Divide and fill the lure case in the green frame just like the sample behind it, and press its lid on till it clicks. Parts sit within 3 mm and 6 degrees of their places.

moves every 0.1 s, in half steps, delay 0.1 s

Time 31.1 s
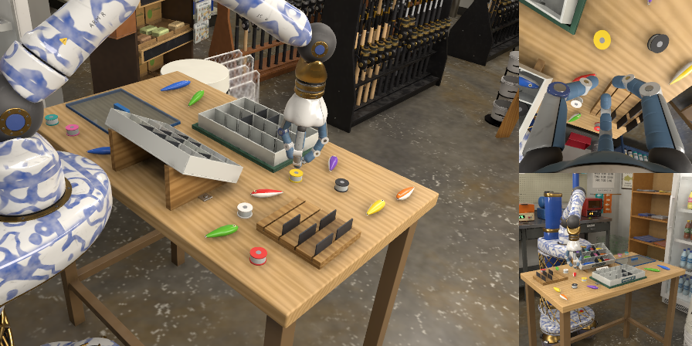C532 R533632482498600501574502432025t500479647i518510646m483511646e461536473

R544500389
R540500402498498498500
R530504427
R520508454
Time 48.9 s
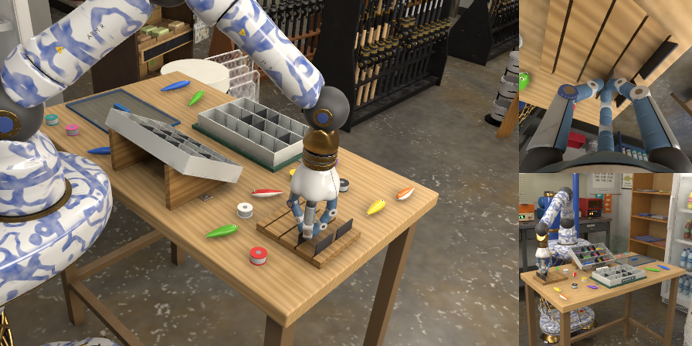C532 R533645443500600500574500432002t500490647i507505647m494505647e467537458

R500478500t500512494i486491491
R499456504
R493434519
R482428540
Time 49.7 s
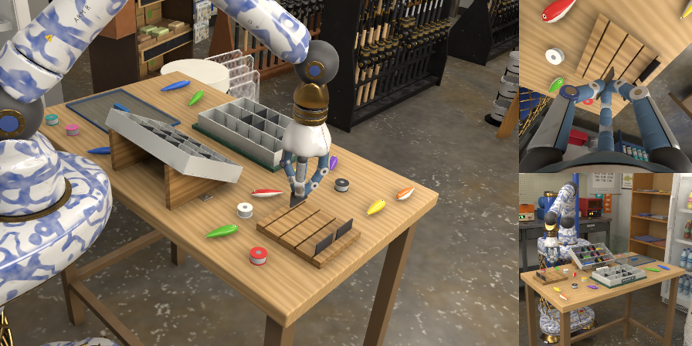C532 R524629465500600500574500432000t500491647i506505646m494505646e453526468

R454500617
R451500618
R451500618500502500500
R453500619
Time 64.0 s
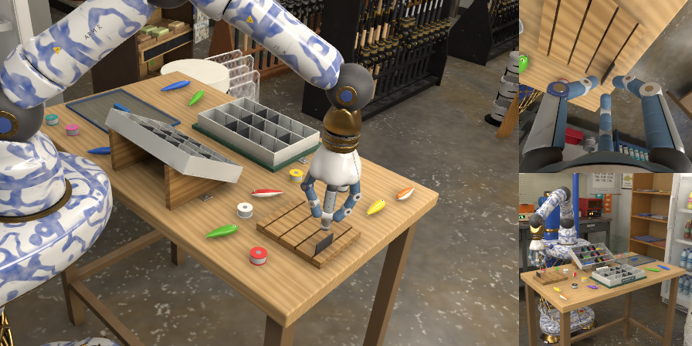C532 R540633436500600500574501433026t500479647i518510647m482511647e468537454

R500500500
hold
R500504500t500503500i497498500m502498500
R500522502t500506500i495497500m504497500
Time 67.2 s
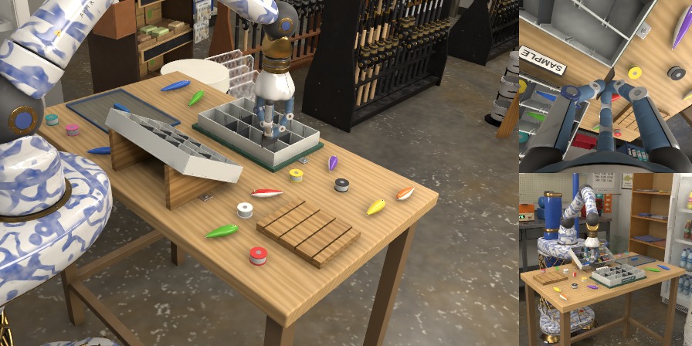C532 R513629518500600499572499431000t500492647i505505647m493505646e445533489

R466504598
R477516567
R487528537
R496520514
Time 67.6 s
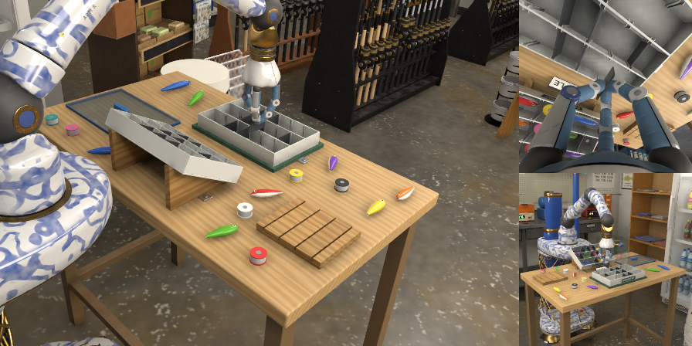C532 R508633533500600499572499431000t500492647i505505647m493505646e443538496

R499506504
hold
hold
R500502498505500505500
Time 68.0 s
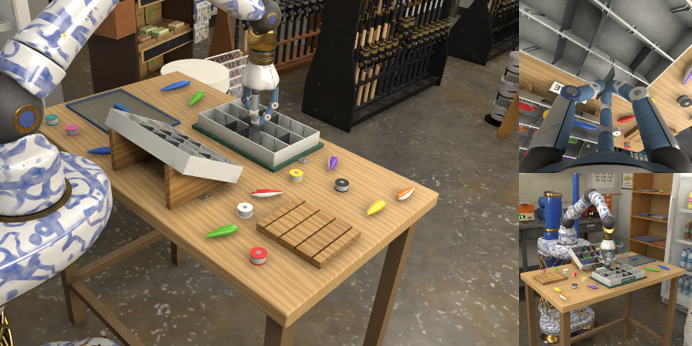C532 R508634534500600500572500431000t500492647i505505647m493505646e443538496

R499506496511500508500
R501510496
R498512500504500501500
R500518500
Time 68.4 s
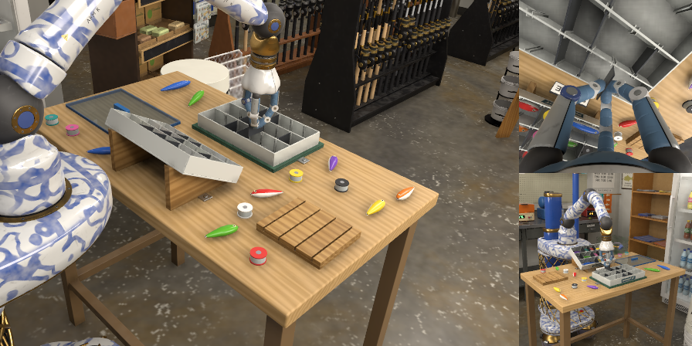C532 R507636534497600505572506431000t500492647i505505647m493505646e445538494

R500524498
R500528500
R500530500
R500526500
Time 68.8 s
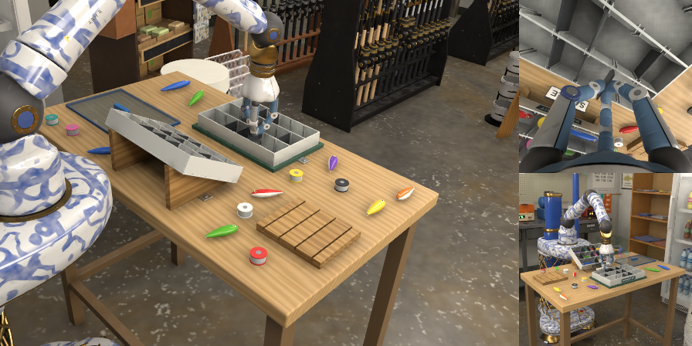C532 R508642533497600505572506431000t500492647i505505647m493505646e446540495

R500520500
hold
hold
R500500500
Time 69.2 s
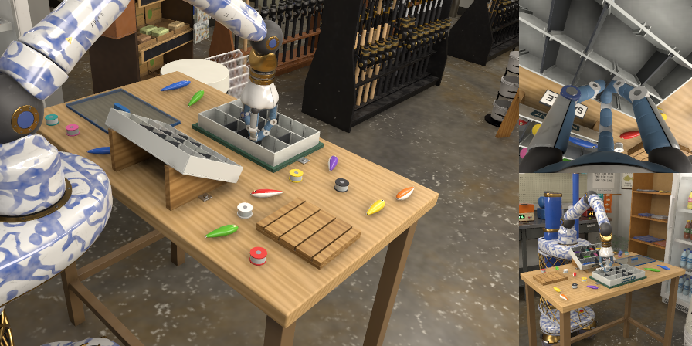C532 R507644533497600505572506431000t500492647i505505647m493505646e447541496

hold
Rt500510495i490492493m510494494
R500500500t500503498i496497498m503498498
Rt500499500i501500500m499500500
Rt500499500i501501500m499500500
Rt500499500i502501500m498501500
R500496500t500498500
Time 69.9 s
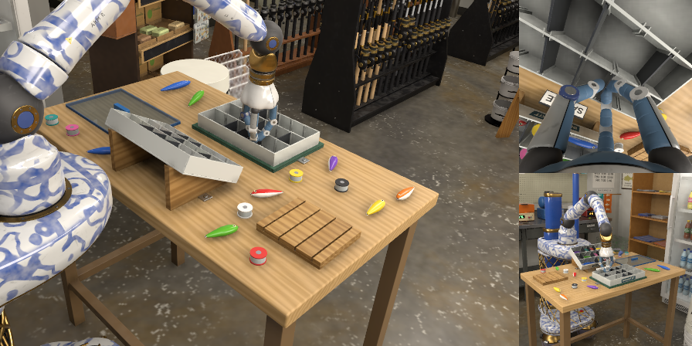C532 R507644534497600505572506431004t500489647i507506647m492506647e447542496

R500492500t500495499i506503499m495502499
R500482500t500490499i510504500m490505500
R500472500m492504500
R500466500t500495500m495502501
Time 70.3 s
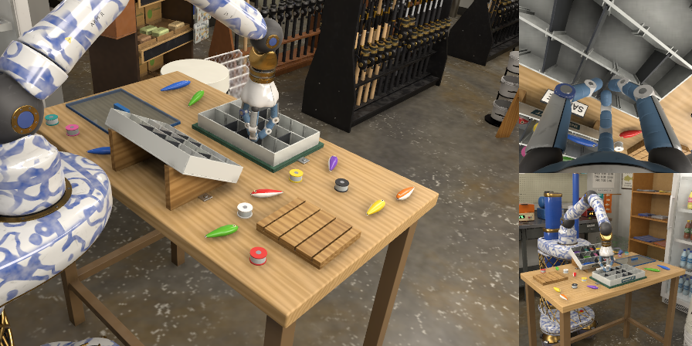C532 R508642534497600505572506431018t500482647i514509646m486509646e446540495

R500466500
R500478498
hold
hold
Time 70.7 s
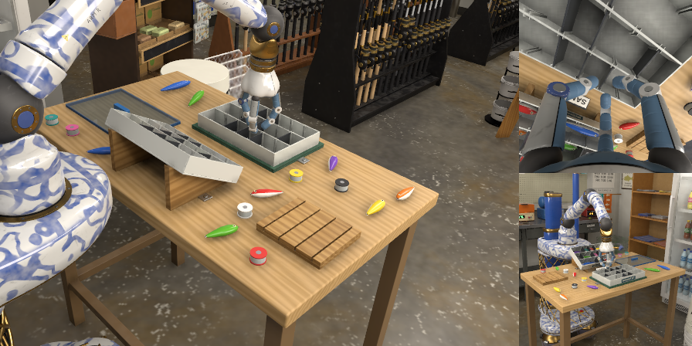C532 R507636533497600505572506431025t500479647i517511647m482510647e445538494

hold
R517498478500484500500t500498500i503501500m498501500
R537498455498464498500t500493500i507503500m494503500
R551500438499446496500t500494500
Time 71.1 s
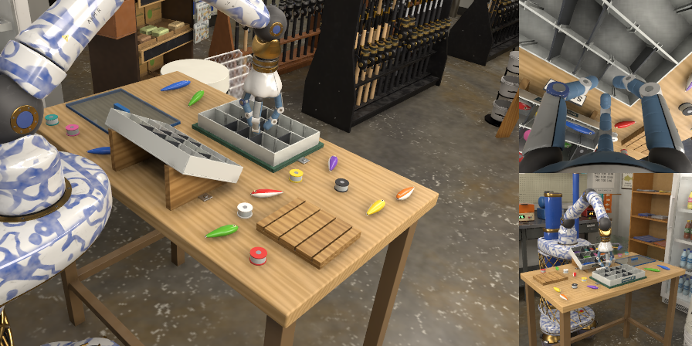C532 R513636527497600504583505445033t500475647i521512647m479512647e448538492

R553500435499432494500
R553500435499426496500
R553500435497424495500
R554502433497426495500
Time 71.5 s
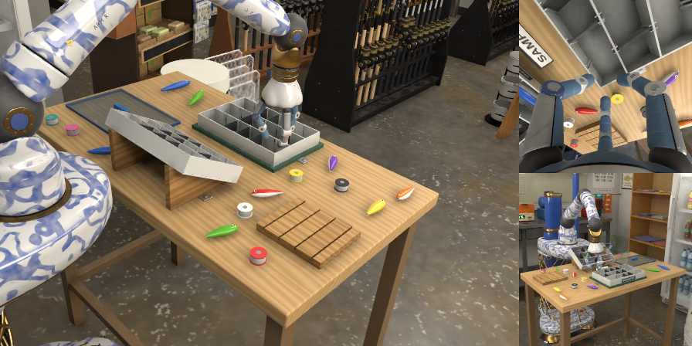C532 R523636515499600502599502489039t500473647i524514647m477513647e456539484

R554504433499432496500
R541516449498450498500
R524526471498470500500
R510520487
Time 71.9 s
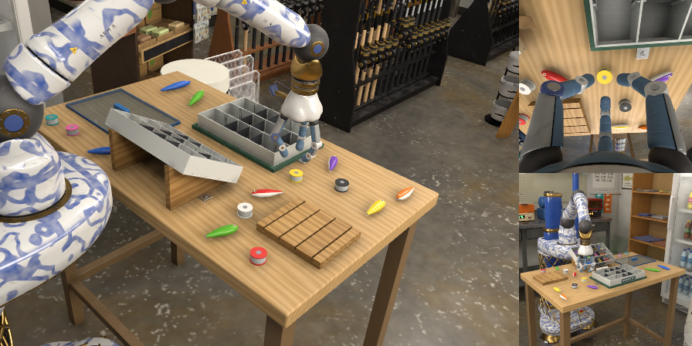C532 R531639504499600500596501527039t500473647i524514647m477513647e463542478

hold
R500500500500500498500
hold
hold
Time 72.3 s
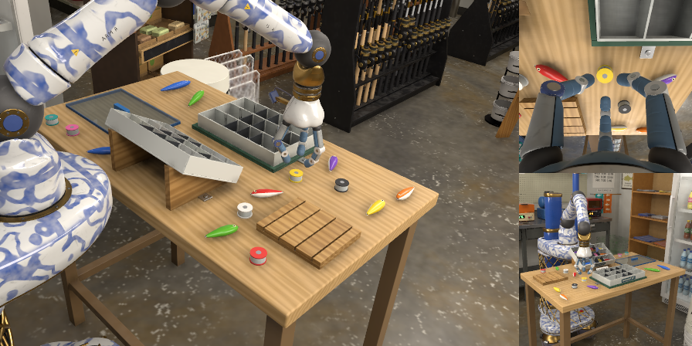C532 R532640504500600500596500528039t500473647i524514647m477513647e463542478

R498514498
R496528497
R498534500
R500530500
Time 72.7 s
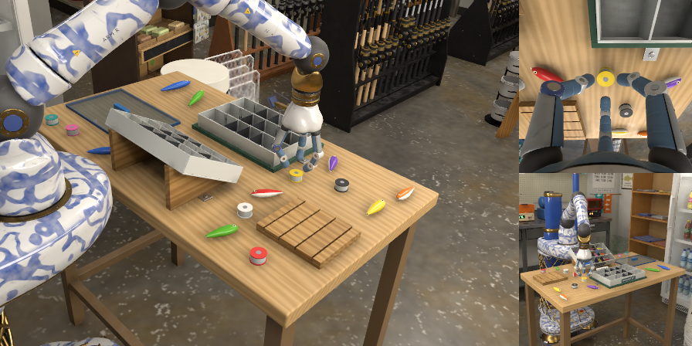C532 R531645503500600500596500528039t500473647i524514647m477513647e464544479

R500522500
R500514500
hold
hold
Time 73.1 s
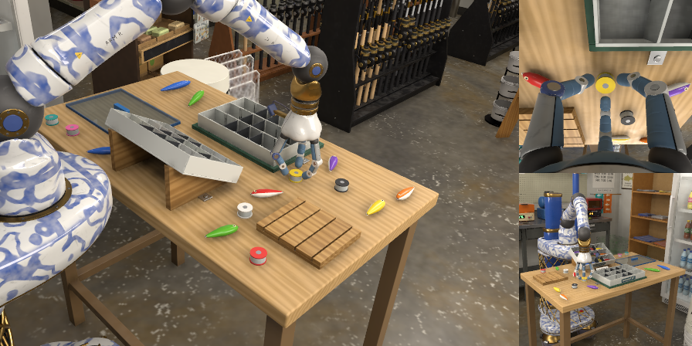C532 R531649503500600500596500528039t500473647i524514647m477513647e465545479

hold
R498500498t500505500i495497500m505497500
R498502498
Rt500505500i495497500m505497500
Rt500505500i494497500m505497500
Rt500505500i494497500m505497500
